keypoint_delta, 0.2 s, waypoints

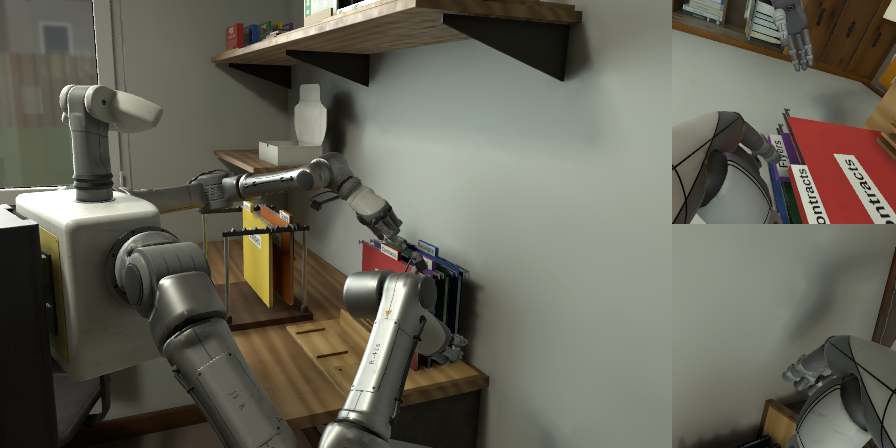R 205 406 1002, 31 17 94, 61 71 -33, 104, tips 9 -10 133, 25 112 135, 7 113 135, -11 113 131. L 139 334 1319, 56 79 23, -44 5 90, 70, tips 9 8 134, 17 -109 135, 7 -47 80, -11 -43 71. Base. Camera 619, 0 22 98, 100 -2 0

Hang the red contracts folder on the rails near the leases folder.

R500500500i500500500r500500500 L500516500503500493497500504t501495500i500504500m500500500r500500499 B500500500
